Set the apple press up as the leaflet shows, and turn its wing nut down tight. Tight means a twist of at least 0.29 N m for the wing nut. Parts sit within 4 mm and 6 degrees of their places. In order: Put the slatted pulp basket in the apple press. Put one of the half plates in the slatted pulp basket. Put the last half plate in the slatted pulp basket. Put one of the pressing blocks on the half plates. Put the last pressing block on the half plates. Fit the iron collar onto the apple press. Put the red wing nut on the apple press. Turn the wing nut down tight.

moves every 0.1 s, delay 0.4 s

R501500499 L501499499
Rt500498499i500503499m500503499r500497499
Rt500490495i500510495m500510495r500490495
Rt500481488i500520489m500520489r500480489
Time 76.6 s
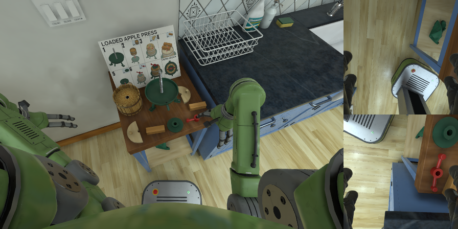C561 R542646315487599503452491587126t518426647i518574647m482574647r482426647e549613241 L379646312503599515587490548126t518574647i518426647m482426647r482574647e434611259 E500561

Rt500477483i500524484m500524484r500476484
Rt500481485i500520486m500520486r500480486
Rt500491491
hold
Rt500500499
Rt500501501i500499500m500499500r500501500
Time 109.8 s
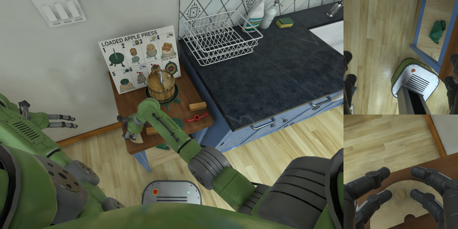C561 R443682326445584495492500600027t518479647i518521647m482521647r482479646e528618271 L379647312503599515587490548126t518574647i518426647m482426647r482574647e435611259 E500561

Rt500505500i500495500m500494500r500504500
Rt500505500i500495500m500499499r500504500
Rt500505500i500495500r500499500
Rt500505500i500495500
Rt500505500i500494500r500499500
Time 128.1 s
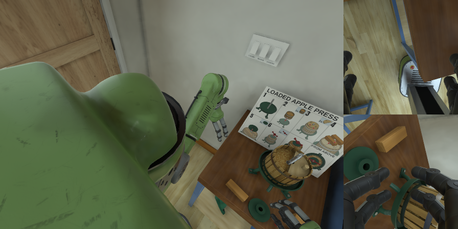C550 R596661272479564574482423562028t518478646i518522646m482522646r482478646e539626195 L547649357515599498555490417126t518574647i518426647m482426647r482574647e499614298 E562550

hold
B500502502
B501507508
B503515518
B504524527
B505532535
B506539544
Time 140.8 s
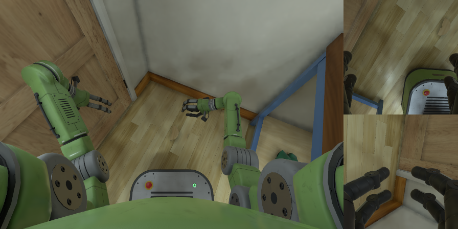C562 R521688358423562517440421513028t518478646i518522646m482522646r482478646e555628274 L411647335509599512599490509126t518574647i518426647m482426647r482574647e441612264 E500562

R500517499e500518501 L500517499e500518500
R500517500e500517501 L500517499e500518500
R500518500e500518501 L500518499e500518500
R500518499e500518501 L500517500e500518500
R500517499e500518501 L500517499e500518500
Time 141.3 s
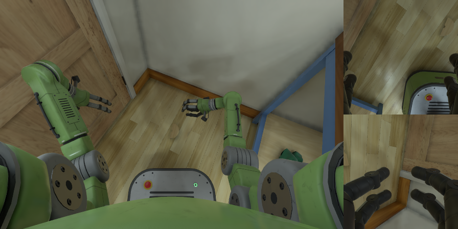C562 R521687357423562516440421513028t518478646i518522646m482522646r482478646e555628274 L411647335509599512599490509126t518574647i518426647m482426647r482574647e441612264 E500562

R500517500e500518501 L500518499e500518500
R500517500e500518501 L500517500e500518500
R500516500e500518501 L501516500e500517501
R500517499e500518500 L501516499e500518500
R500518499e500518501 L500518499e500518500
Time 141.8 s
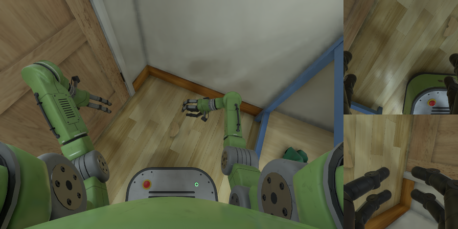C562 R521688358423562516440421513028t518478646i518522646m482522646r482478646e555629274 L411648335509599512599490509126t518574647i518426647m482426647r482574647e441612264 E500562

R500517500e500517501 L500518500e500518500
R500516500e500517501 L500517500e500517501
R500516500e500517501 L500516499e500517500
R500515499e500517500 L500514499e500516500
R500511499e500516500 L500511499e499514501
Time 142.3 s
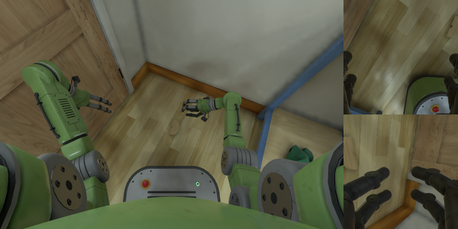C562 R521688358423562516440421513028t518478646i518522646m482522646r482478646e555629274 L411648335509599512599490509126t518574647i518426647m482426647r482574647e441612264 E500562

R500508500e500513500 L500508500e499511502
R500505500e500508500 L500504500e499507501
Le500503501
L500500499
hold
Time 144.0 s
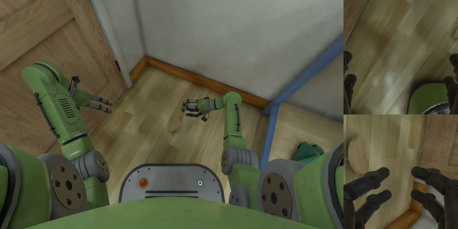C562 R521688358423562516440421513028t518478646i518522646m482522646r482478646e555629274 L411648335509599512599490509126t518574647i518426647m482426647r482574647e441612264 E500562

R500516499e500517500 L500515500e500516501
R500516499e500517500 L500515500e500516500
R500515500e500517501 L500516499e500517500
R500515500e500517501 L500516499e500517500
R500516500e500517501 L500516500e500517500
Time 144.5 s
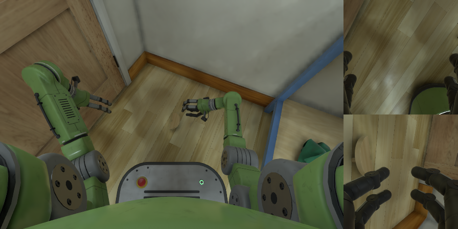C562 R521688358423562517440421513028t518478646i518522646m482522646r482478646e555629274 L411648335509599512599490509126t518574647i518426647m482426647r482574647e441612264 E500562

R500516499e500517500 L501516500e500516501
R500515500e500516501 L501516500e500516500
R500515500e500516501 L500515499e500516500
R500512500e500515500 L500512499e499515501
R500506500e499512499 L500506500e499510502
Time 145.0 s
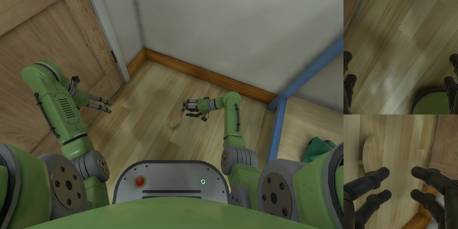C562 R521688358423562516440421513028t518478646i518522646m482522646r482478646e555629274 L411648335509599512599490509126t518574647i518426647m482426647r482574647e441612264 E500562

Le499503501
Re500501500 Le499500501
R500500499
hold
R500500500
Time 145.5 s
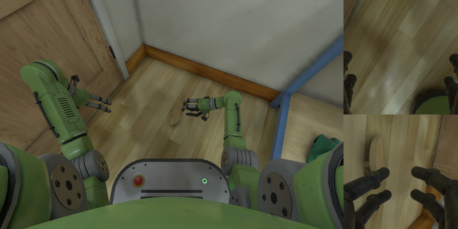C562 R521686358423562517440421513028t518478646i518522646m482522646r482478646e555629274 L411646335509599512599490509126t518574647i518426647m482426647r482574647e441611265 E500562

R499508501
R496521501
R494532502
R494538503
R495535503
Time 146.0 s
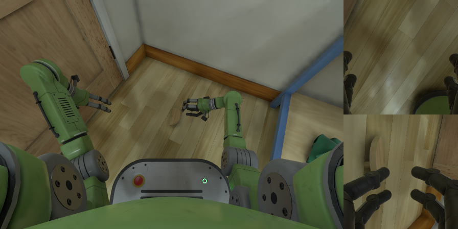C562 R520688358423562517440421513028t518478646i518522646m482522646r482478646e555629275 L411646335509599512599490509126t518574647i518426647m482426647r482574647e441611265 E500562

R496528502
R497517501
hold
hold
hold
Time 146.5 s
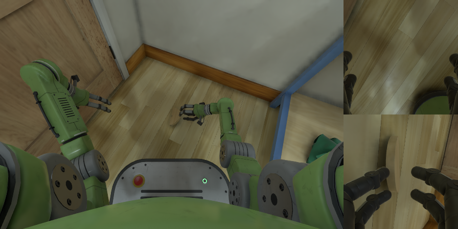C562 R517706359423561516440421513028t518478646i518522646m482522646r482478646e555631282 L411646335509599512599490509126t518574647i518426647m482426647r482574647e441611265 E500562

hold
R500500501
hold
hold
R496503501
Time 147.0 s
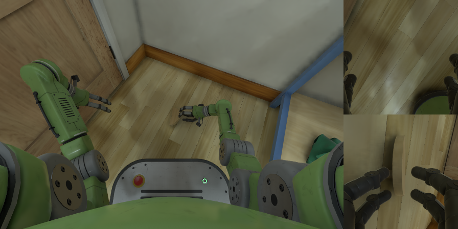C562 R517707359423562516440421513028t518478646i518522646m482522646r482478646e555631282 L411646335509599512599490509126t518574647i518426647m482426647r482574647e441611265 E500562

R492506502500500501500
R492508502
R492508503
R491507503501499501500
R492506502
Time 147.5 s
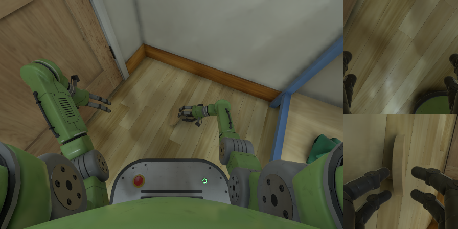C562 R515709360423561516440421513028t518478646i518522646m482522646r482478646e555631284 L411646335509599512599490509126t518574647i518426647m482426647r482574647e441611265 E500562

R496504501
hold
hold
Rt500502500i500498500m500498500r500502500
Rt500504500i500496500m500496500r500504500
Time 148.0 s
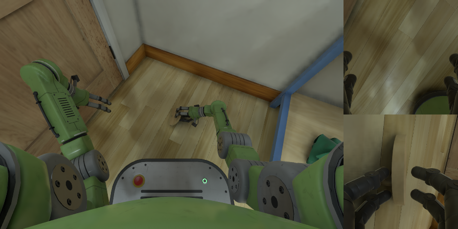C562 R511713361422560516441420512028t518478646i518522646m482522646r482478646e554630289 L411646335509599512599490509126t518574647i518426647m482426647r482574647e441611265 E500562

Rm500496500r500504500
Rt500504500i500496500m500496500r500504500
Rt500504500i500496500m500496500r500504500
Rt500504500i500496500m500496500r500504500
Rt500504500i500496500m500496500r500504500
Rt500504500i500496500m500496500r500504500
Rt500501500i500499500m500499500r500501500
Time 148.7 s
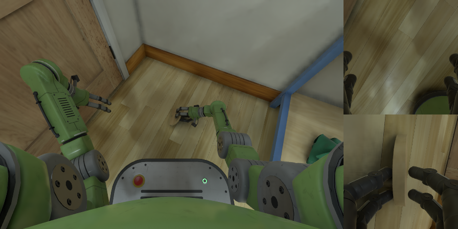C562 R511713361422560516441420512018t518483646i518517646m482517646r482483646e554630289 L411646335509599512599490509126t518574647i518426647m482426647r482574647e441611265 E500562

Rt500510495i500485493m500484493r500515493
Rt500520490i500471484m500471484r500529484
Rt500526485i500463477m500463476r500537476
Rm500464477r500536478
Rm500465478
Rr500535479
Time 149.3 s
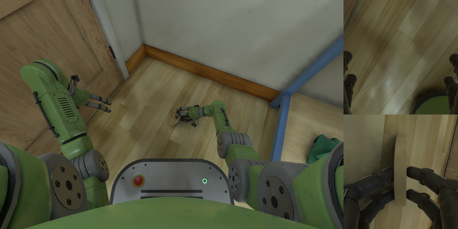C562 R511713361422560516441420512011t518487646i518514646m482513646r482487646e554630289 L411646335509599512599490509126t518574647i518426647m482426647r482574647e441611265 E500562

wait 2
R500489500
R501477500500500499500
R504471498499501497500
R508469496498501494500
R516468494497501488500
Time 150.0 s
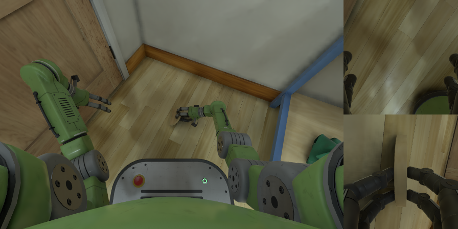C562 R511713361422560516441420512010t518488645i518513645m482513645r482487645e554630287 L411646335509599512599490509126t518574647i518426647m482426647r482574647e441611265 E500562

R523467492496502483500
R527465491495503479500
R529463490494503477500
R530463490493503477500
R530464490493503477500
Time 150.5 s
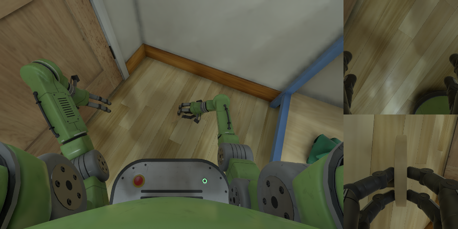C562 R517697359432572516430430516010t518488645i518513645m482513645r482487645e552629274 L411646335509599512599490509126t518574647i518426647m482426647r482574647e441611265 E500562

R526468491493502479500
R522473492494502482500
R517480494495501486500
R512486496496501491500
R506493498497500495500
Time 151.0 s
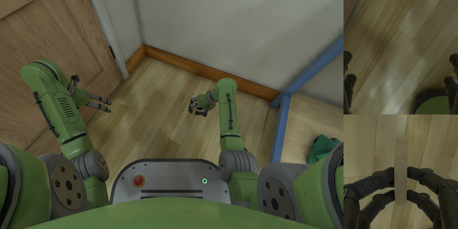C562 R534678353468594510410467527010t518488645i518513645m482513645r482487645e550621270 L411646335509599512599490509126t518574647i518426647m482426647r482574647e441611265 E500562

R501498500499500498500
R500500500
hold
hold
hold
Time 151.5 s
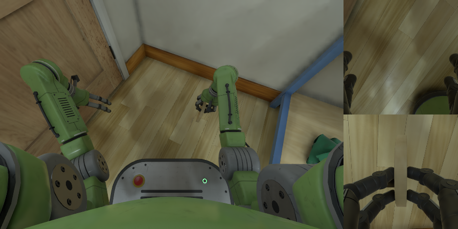C562 R541670351487599504406486530010t518488645i518513645m482513645r482487645e549618272 L411646335509599512599490509126t518574647i518426647m482426647r482574647e441612265 E500562

R500498500 L500498499
R500496500e500494500 L500496499
R500493500e500491500 L500493500
R500490500e500490500 L500490500
R500487500e500488500 L500487500
R500483500e500484500 L500484500
R500480499e500481500 L500480499e500481500
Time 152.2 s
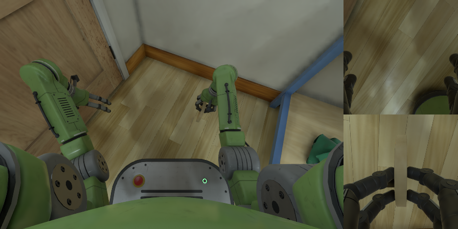C562 R541670351487599504406486530010t518488645i518513645m482513645r482487645e549617272 L411646335509599512599490509126t518574647i518426647m482426647r482574647e441611265 E500562

R500478499e500478500 L500478499e500478500
R500475500e500475500 L500475500e500475500
R500473500e500474501 L501473500e500474500
R500470499e500474501 L501470499e500473501
R500471499e500474501 L500471499e500473501
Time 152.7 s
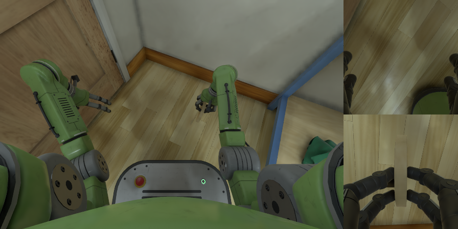C562 R541670351487599504406486530010t518488645i518513645m482513645r482487645e549616272 L411646335509599512599490509126t518574647i518426647m482426647r482574647e441610265 E500562

R500474500e500476501 L500474500e499475501
R500478500e500478501 L500477500e500478501
R500478500e500478500 L500478499e500479500
R500478499e500478500 L500478499e500479500
R501477500e500478500 L500477500e500478500
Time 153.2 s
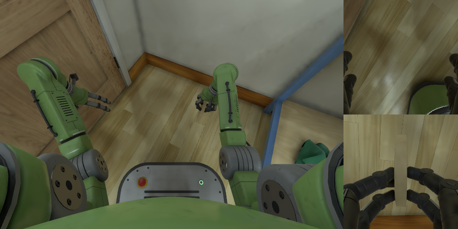C562 R541668351487599504406486531010t518488645i518513645m482513645r482487645e549615272 L411644335509599512599490509126t518574647i518426647m482426647r482574647e441608265 E500562

R501478500e500479501 L500479500e500479500
R500478500e500479501 L500479500e500479500
R500479499e500479500 L500479499e500479500
R500477499e500478500 L500477499e500478500
R500478500e500479500 L500479499e500479500
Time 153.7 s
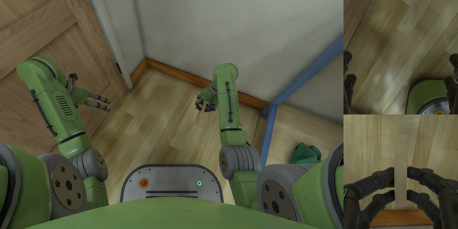C562 R541668351487599504406486530010t518488645i518513645m482513645r482487645e549614272 L411644335509599512599490509126t518574647i518426647m482426647r482574647e441608265 E500562

R500479500e500480501 L500480500e500480500
R500480499e500480500 L500480500e500481501
R500478499e500479500 L501477499e500480501
R500478500e500479501 L501478499e500480500
R500479500e500480501 L500480500e500480500
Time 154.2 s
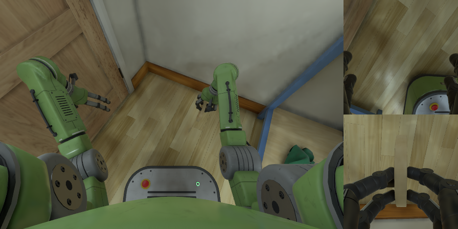C562 R541668351487599504406486530010t518488645i518513645m482513645r482487645e549615272 L411644335509599512599490509126t518574647i518426647m482426647r482574647e441608265 E500562

R500480500e500481501 L500481500e500480500
R500481500e500481500 L500480499e500481500
R500480499e500480500 L500480499e500481500
R501479499e500480500 L500479499e500480501
R501479500e500480501 L500479499e500480501
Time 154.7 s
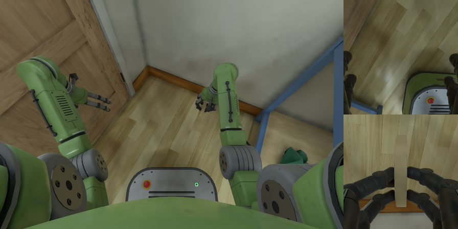C562 R541667351487599504406486530010t518488645i518513645m482513645r482487645e549615272 L411644335509599512599490509126t518574647i518426647m482426647r482574647e441608265 E500562

R500479500e500480501 L500479500e500480501
R500480499e500481500 L500481500e500481500
R500480499e500481500 L500480499e500481500
R500481499e500481500 L501481499e500482500
R500481500e500481501 L500481499e500482500
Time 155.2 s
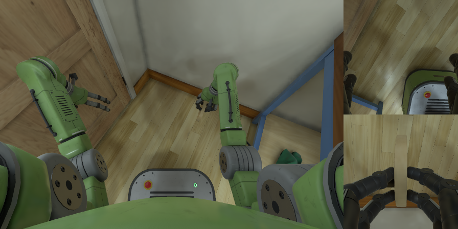C562 R541667351487599504406486530010t518488645i518513645m482513645r482487645e549614272 L411644335509599512599490509126t518574647i518426647m482426647r482574647e440608265 E500562

R500481500e500482501 L500481499e500481500
R500481499e500482501 L500481499e500481500
R500480499e500481500 L501481500e500482501
R500480499e500481501 L501480500e500482501
R501481500e500482501 L500481499e500482501
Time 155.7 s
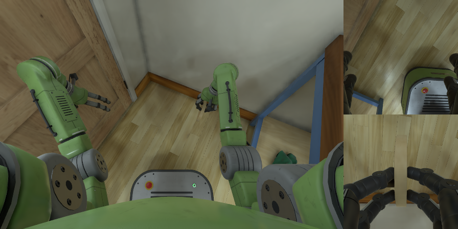C562 R541667351487599504406486530010t518488645i518513645m482513645r482487645e549614272 L411644335509599512599490509126t518574647i518426647m482426647r482574647e441608265 E500562

R501482500e500482501 L500482499e500482500
R500482499e500482501 L500482499e500482500
R500482499e500482500 L500482499e500482501
R500483499e500483500 L500483499e500484500
R500486500e500485501 L500486500e500485500
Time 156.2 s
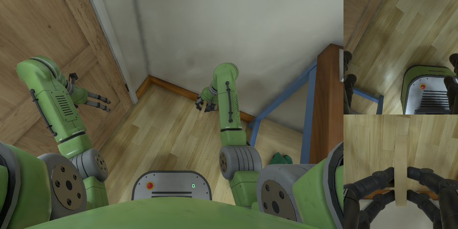C562 R541667351487599504406486530010t518488645i518513645m482513645r482487645e549614272 L411644335509599512599490509126t518574647i518426647m482426647r482574647e441608265 E500562

R500490499e501487500 L501490500e501489500
R500493499e501491500 L501493499e501493500
R500496499e500497501 L500496499
Rt500524487m500464478r500534480
hold
